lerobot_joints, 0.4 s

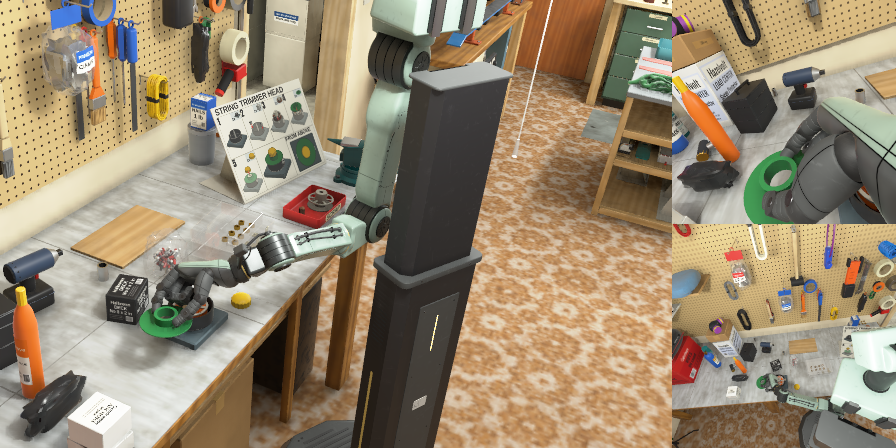R joints -104 0 105 -42 -57 114, 47 592 130, -25 78 -58, 95 30 0, 26, tips 20 25 149, 20 86 150, 8 54 76, -14 52 68. Torso joints 840. Base. Camera -1136 1157 1128, 66 -56 -50, -60 -80 10
{"j1.pos": -103.9, "j2.pos": -0.1, "j3.pos": 104.8, "j4.pos": -41.8, "j5.pos": -56.9, "j6.pos": 113.7, "grip.pos": 23, "thumb_x.pos": 19.8, "thumb_y.pos": 24.7, "thumb_z.pos": 148.6, "index_x.pos": 20.3, "index_y.pos": 86.4, "index_z.pos": 149.6, "middle_x.pos": 8.1, "middle_y.pos": 54.0, "middle_z.pos": 75.9, "ring_x.pos": -13.6, "ring_y.pos": 51.9, "ring_z.pos": 67.6, "t1.pos": 840.1, "forward.pos": 0.0, "left.pos": 0.0, "turn_left.pos": 0.0}

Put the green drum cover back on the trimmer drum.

{"j1.pos": -101.6, "j2.pos": -8.3, "j3.pos": 116.1, "j4.pos": -43.7, "j5.pos": -62.2, "j6.pos": 115.0, "grip.pos": 10, "thumb_x.pos": 21.1, "thumb_y.pos": 44.1, "thumb_z.pos": 144.7, "index_x.pos": 21.9, "index_y.pos": 69.0, "index_z.pos": 145.8, "middle_x.pos": 8.2, "middle_y.pos": 53.6, "middle_z.pos": 76.3, "ring_x.pos": -13.6, "ring_y.pos": 52.0, "ring_z.pos": 67.6, "t1.pos": 840.1, "forward.pos": 0.1, "left.pos": 0.0, "turn_left.pos": 0.0}
